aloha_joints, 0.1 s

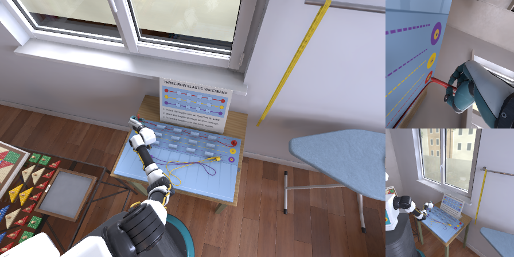R joints 20 17 69 32 -18 -96, 638 -411 57, 71 -60 -37, 63 78 -5, 0, tips 17 36 106, 19 55 108, 6 45 63, -10 43 56, -22 42 51. Torso joints 359. Base. Camera -93 -279 1118, 39 -29 -88, -61 -79 -1
[0.351, 0.294, 1.199, 0.567, -0.310, -1.682, 0.00, 0.017, 0.036, 0.106, 0.019, 0.055, 0.108, 0.006, 0.045, 0.063, -0.010, 0.043, 0.056, -0.022, 0.042, 0.051, 0.359, 0.000, 0.000, 0.000]

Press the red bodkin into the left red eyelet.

[0.354, 0.291, 1.175, 0.593, -0.298, -1.714, 0.00, 0.021, 0.056, 0.094, 0.023, 0.036, 0.094, 0.006, 0.046, 0.063, -0.011, 0.043, 0.056, -0.022, 0.042, 0.051, 0.359, 0.000, 0.000, 0.000]
